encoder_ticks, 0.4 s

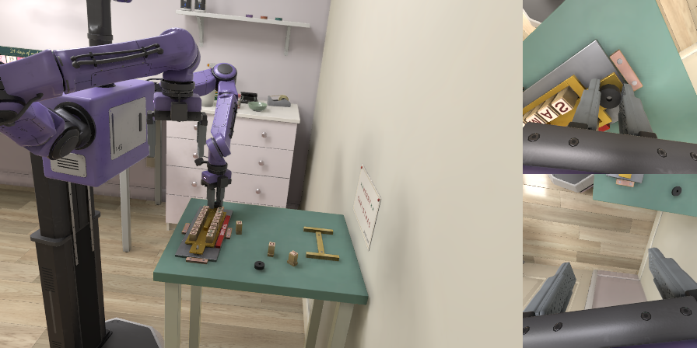R joints 154 59 57 114 83 125 -114, 391 -248 373, 0 0 -100, 87 48 0, 94. L joints 116 46 42 132 66 67 -154, 353 173 37, 0 0 -100, 58 81 0, 27. Torso joints 831. Base. Camera 730 -1012 666, -17 91 -38, 97 22 10
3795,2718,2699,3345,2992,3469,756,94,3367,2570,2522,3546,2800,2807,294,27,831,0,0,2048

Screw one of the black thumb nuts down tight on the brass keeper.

3795,2718,2699,3345,2992,3470,756,94,3364,2565,2526,3545,2800,2807,298,37,831,0,0,2048
